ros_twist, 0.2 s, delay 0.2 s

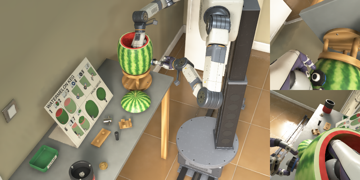R 433 28 230, -30 6 -95, 40 91 -7, 0, tips 15 38 124, 16 54 126, 6 45 63, -10 43 56, -22 41 51. L 371 51 194, 94 -33 0, 23 66 72, 31, tips 15 -15 125, 15 -79 126, 6 -44 74, -10 -40 65, -22 -39 58. Base. Camera 323 1679 1593, 8 -71 -70, -100 -6 -5

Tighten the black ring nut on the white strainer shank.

right_twist: {linear: {x: 0.000, y: 0.000, z: 0.000}, angular: {x: 0.00, y: 0.00, z: 0.00}}
right_gripper: {position: 0.000}
right_thumb: {thumb_x: 0.000, thumb_y: 0.000, thumb_z: 0.000}
right_index: {index_x: 0.000, index_y: 0.000, index_z: 0.000}
right_middle: {middle_x: 0.000, middle_y: 0.000, middle_z: 0.000}
right_ring: {ring_x: 0.000, ring_y: 0.000, ring_z: 0.000}
right_little: {little_x: 0.000, little_y: 0.000, little_z: 0.000}
left_twist: {linear: {x: -0.003, y: 0.000, z: -0.002}, angular: {x: -1.63, y: 0.60, z: -0.03}}
left_gripper: {position: 0.031}
left_thumb: {thumb_x: 0.000, thumb_y: 0.000, thumb_z: 0.000}
left_index: {index_x: 0.000, index_y: 0.000, index_z: 0.000}
left_middle: {middle_x: 0.000, middle_y: 0.000, middle_z: 0.000}
left_ring: {ring_x: 0.000, ring_y: 0.000, ring_z: 0.000}
left_little: {little_x: 0.000, little_y: 0.000, little_z: 0.000}
cmd_vel: {linear: {x: 0.000, y: 0.000}, angular: {z: 0.00}}
